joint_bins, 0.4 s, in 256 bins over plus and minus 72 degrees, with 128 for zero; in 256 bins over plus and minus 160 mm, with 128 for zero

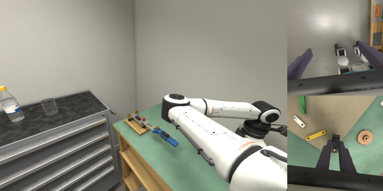R joints 84 18 97 115 97 88 20, 146 -588 80, 0 0 -100, -45 89 0, 19. L joints 125 39 -99 102 -61 98 -117, 409 163 319, 0 0 -100, 0 -100 0, 128. Torso joints 409. Base. Head -40 25. Camera 141 -59 561, 70 -58 -42, -64 -77 0

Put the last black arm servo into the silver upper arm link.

130 120 124 128 125 130 118 0 128 128 128 128 128 128 128 255 128 128 128 128 128 128
